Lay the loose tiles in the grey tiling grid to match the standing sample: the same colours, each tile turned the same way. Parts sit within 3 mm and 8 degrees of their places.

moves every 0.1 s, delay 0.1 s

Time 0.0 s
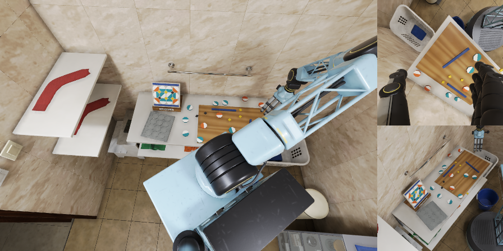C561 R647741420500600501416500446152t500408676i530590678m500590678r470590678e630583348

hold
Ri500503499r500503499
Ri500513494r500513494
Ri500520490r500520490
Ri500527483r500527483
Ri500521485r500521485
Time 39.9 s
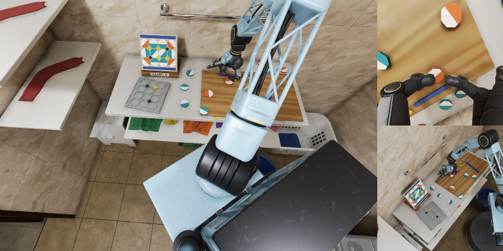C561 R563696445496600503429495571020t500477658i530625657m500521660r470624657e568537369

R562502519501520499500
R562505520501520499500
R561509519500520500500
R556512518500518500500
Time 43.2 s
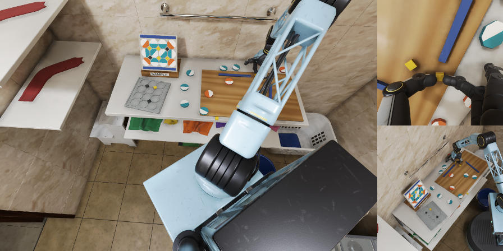C561 R612708461499600505476495597011t500481658i530607671m500516660r470607670e586559378

R499498500
R499496499t500502499i500501499m500496499r500501499
R494492498i500503498m500497499r500502498
R488489496i500505497r500504497
R476486494500499500500i500505496r500505497
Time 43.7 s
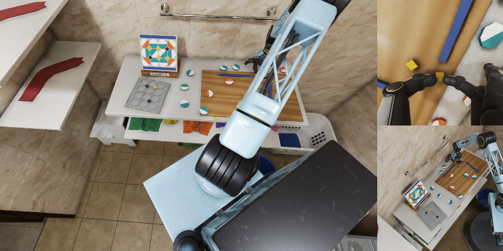C561 R611706460499600505476495597011t500481658i530607670m500516661r470607670e585557377

R465483491500498500500i500505497r500505497e484478492
R450479487500497500500i500504497r500505497e476471490
R439477483499497500500i500503498e469467489
R432476481499497500500i500503497r500503498
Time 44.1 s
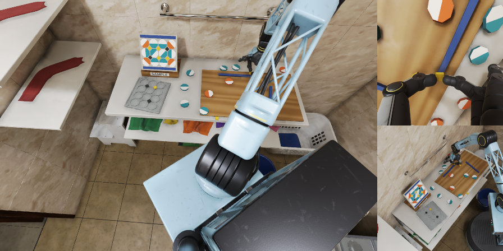C561 R597700457499600505473494596011t500481658i530614666m500516661r470613666e578548374

R432477481499497500500t500501499i500502498r500502498
R433483481500497501500i500502498
R433491482499497501500
R433497482499497501500m500498498r500501499
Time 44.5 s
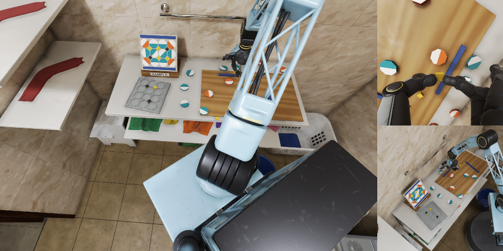C561 R569691449499600506469494595011t500481658i530616664m500515661r470616664e563535370

R432499482499496501500r500501499
R432499481500496500500i500501500
R433499482500497500500m500498499
R433500482499497501500
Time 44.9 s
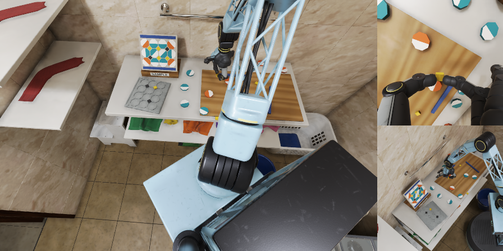C561 R541690442498600505464494593012t500481658i530618663m500515660r470617663e547529368

R433500482499497501500i500500499r500501500
R433500481500497501500i500502498
R432500482500497500500i500501499
R433500481500496500500
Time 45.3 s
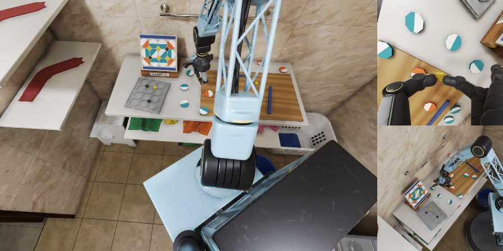C561 R513690434497600505461494592012t500481658i530618662m500515660r470618662e532526367

R433500482500496501500e465499497
R433501481500497501500e466501497
R433503481500497501500e463503498
R432511482500496500500e459508501
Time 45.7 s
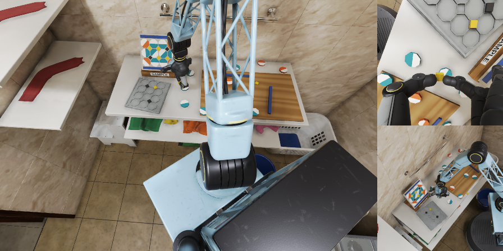C561 R486690427497600505457494590012t500481658i530619662m500515660r470618663e516525366

R433517482500496500500
R433521482500497501500
R434520482500497501500
R439518483500497501500
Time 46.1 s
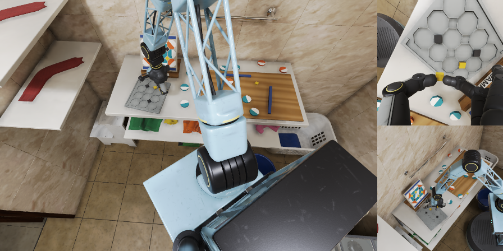C561 R458696419497600505452494588012t500481658i530619662m500515660r470618663e498530366

R446515485500497500500
R459511488
R470508491500498501500
R483505496
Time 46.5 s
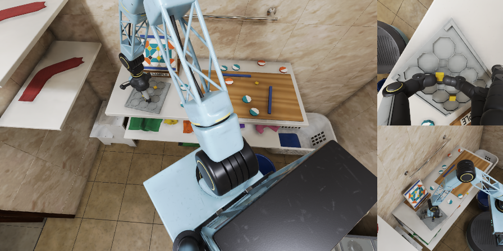C561 R435703413497600504449495586012t500481658i530619662m500515660r470618663e482536366

R492503498
hold
hold
hold
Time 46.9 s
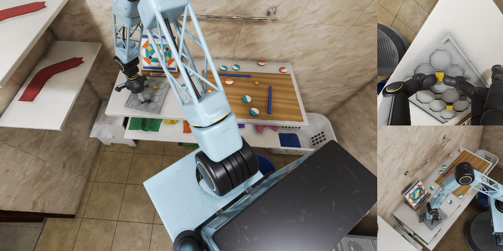C561 R430704412496600504448495585012t500481658i530619662m500515660r470618663e479538367

hold
R500500500
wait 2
R500502501
R500503501
R500504501
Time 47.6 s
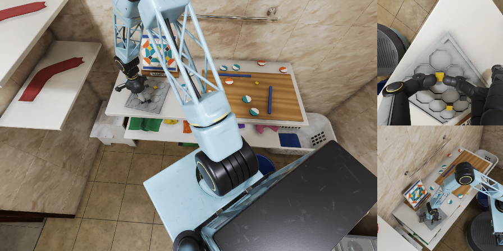C561 R430705412496600504448494585012t500481658i530619662m500516660r470618663e479538367

R500504500
R500504500
R500503500
R500502500
